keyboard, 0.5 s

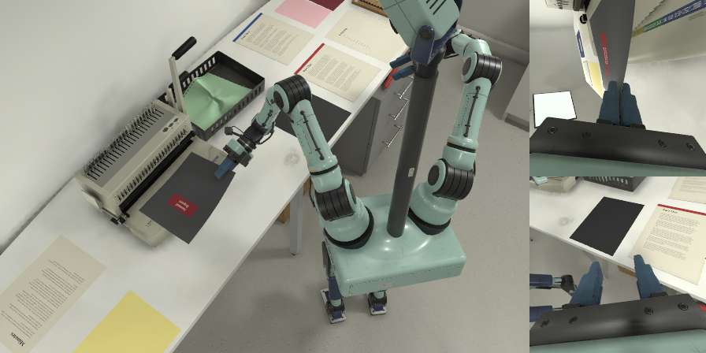R 415 1398 1398, -82 57 0, 0 0 100, 47. L -202 1490 1026, -66 44 -61, 46 88 13, 6. Camera 1585, -3 83 56, 100 4 0

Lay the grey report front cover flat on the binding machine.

L> a24 f14 w19 i2 l5 x6
